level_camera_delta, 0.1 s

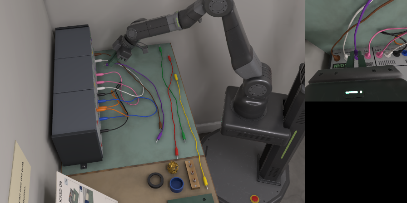R -198 1064 1128, -63 77 -10, 16 0 -99, 11. Base. Camera 1130, -1 77 64, 100 1 0

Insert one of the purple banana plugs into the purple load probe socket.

R483509497500500500490 B500500500
